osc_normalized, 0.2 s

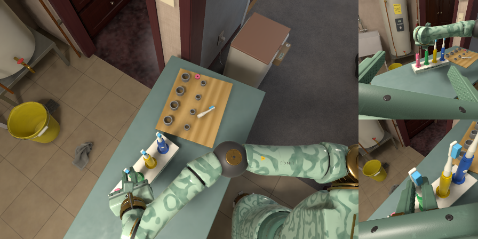R 674 -178 1056, 37 -74 -57, -88 -46 3, 13. L 426 234 1209, 60 -79 -7, -78 -57 -28, 110. Base. Camera 487 -94 1781, 7 -35 -93, -99 -11 -3

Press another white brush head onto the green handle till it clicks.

[0.002, -0.004, -0.052, 0.020, 0.009, 0.000, 1.00, 0.000, 0.000, 0.000, 0.000, 0.000, 0.000, -1.00, 0.000, 0.000, 0.000]
